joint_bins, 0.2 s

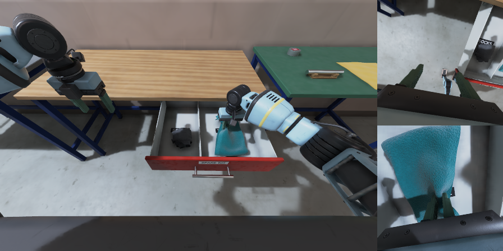R joints 94 25 -71 67 66 -87 37, 616 -199 725, 1 1 -100, -1 100 1, 13. L joints 128 55 -88 101 95 -97 46, 517 308 955, 1 0 -100, -1 -100 0, 80. Torso joints 360. Base. Head 0 52. Camera 206 0 1254, 62 0 -78, 0 -100 0

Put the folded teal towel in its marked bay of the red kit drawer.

131 132 130 134 130 123 129 15 128 128 128 128 128 128 128 186 128 128 128 128 128 128
